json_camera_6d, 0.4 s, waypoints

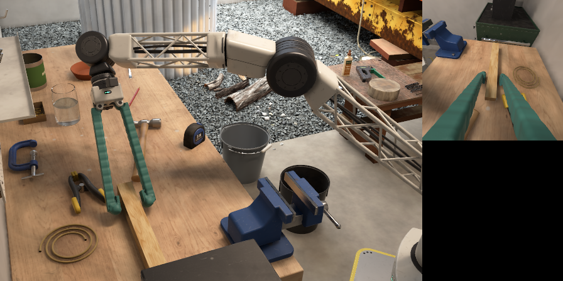R -204 156 1270, 24 96 -15, -93 19 -32, 57. Camera 1749, 2 -83 -55
{"arm": {"position": [-0.204, 0.156, 1.270], "rotation": [0.281, -0.215, -0.935, -0.928, 0.188, -0.322], "gripper": 0.057}}

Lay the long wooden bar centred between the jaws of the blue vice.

{"arm": {"position": [-0.203, 0.158, 1.271], "rotation": [0.283, -0.207, -0.937, -0.928, 0.186, -0.321], "gripper": 0.057}}
